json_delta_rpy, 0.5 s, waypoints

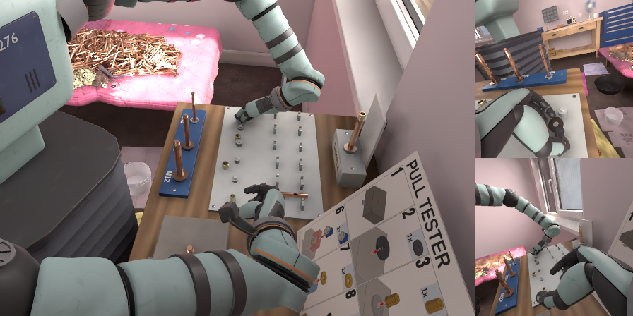R 437 95 176, -78 27 -57, 33 95 0, 21, tips 13 16 104, 13 62 106, 5 37 62. L 286 484 -2, -39 32 -87, 63 78 1, 10, tips 15 -22 91, 15 -53 92, 5 -36 62. Base. Camera 576 -256 668, -27 64 -72, 90 43 4

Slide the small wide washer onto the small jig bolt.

{"right": {"position": {"x": 0.0, "y": -0.2, "z": -0.3}, "grip": 0.25, "thumb": {"thumb_x": 0.0, "thumb_y": 1.0, "thumb_z": -0.2}, "index": {"index_x": 0.5, "index_y": -0.4, "index_z": -0.4}, "middle": {"middle_x": -0.4, "middle_y": -0.4, "middle_z": 0.1}}, "left": {"position": {"x": 2.4, "y": 0.9, "z": 8.3}, "rotation": {"roll": -0.5, "pitch": 0.4, "yaw": 0.1}, "grip": 0.07, "thumb": {"thumb_x": 0.0, "thumb_y": -3.3, "thumb_z": -1.5}, "index": {"index_x": 1.1, "index_y": 4.2, "index_z": -1.4}, "middle": {"middle_x": 0.0, "middle_y": 0.0, "middle_z": -4.2}}, "base": {"forward": 0.3, "left": 0.1, "turn_left": 0.0}}
